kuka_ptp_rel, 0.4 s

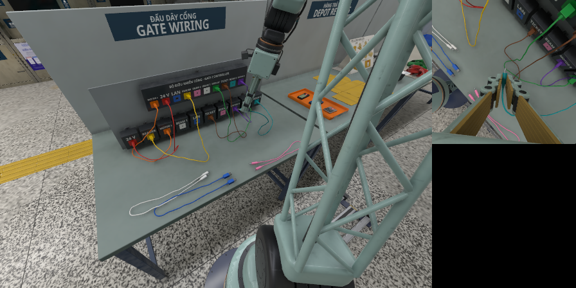R joints 33 13 119 15 47 -86, 552 -261 233, 13 15 -98, 67 -74 -2, 10. Torso joints 18. Base. Head -29 44. Camera 52 170 630, 62 -35 -70, -48 -88 0

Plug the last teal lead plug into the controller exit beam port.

PTP_REL {A1 -1.49, A2 3.19, A3 -9.53, A4 -4.01, A5 0.83, A6 30.50}
GRIP(0.0)
